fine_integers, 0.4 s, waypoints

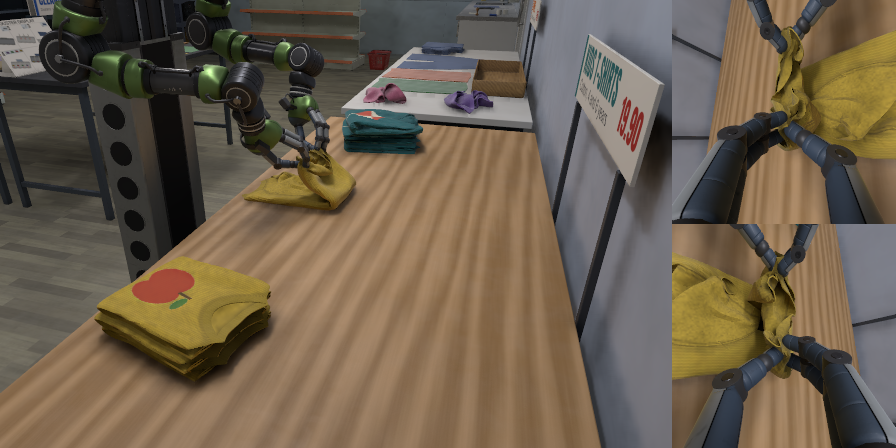R 335 -67 112, 55 55 -63, 73 4 68, 0, tips 0 -7 146, 12 6 148, -12 7 147. L 334 52 111, 55 -55 -63, -74 4 -68, 0, tips 0 8 146, 12 -5 147, -12 -6 147. Base. Camera 741 -1092 504, -27 85 -45, 95 30 0
33537,-6697,11195,16472,21782,12924,0,0,-727,14592,1152,648,14757,-1152,698,14664,33403,5197,11141,-16574,21748,-12942,0,0,804,14587,1152,-490,14706,-1151,-594,14716,0,0,0

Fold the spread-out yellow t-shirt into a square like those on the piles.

28245,-6645,9788,13136,23669,10849,0,0,1093,13680,1151,-864,14046,-1152,-598,14125,28133,5248,9774,-13234,23655,-10936,0,0,-1012,13673,1152,915,14012,-1152,747,14089,-1,-1,0
